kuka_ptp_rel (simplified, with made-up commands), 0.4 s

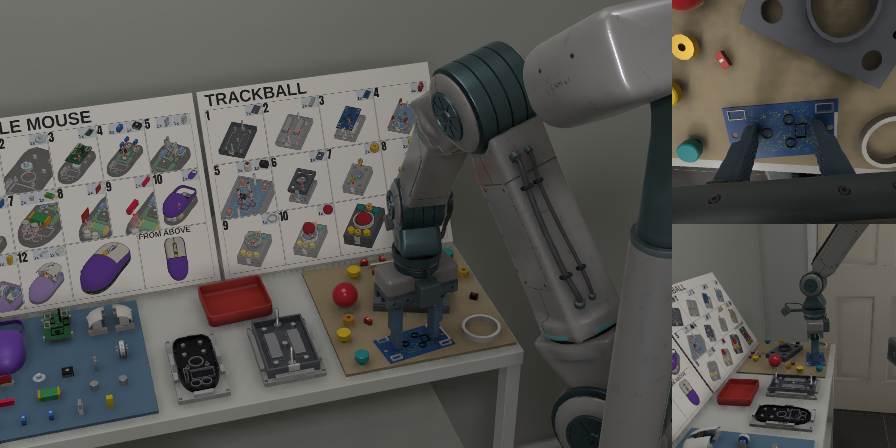R joints -21 25 -31 125 22 36 -15, 458 -34 842, -1 0 -100, -18 -98 0, 49. Torso joints 452. Camera -543 784 1857, 70 -47 -54, -57 -82 -2

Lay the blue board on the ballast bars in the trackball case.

PTP_REL {A1 0.23, A2 0.36, A3 0.28, A4 0.07, A5 0.34, A6 -0.50, A7 -0.27}
GRIP(9.0)
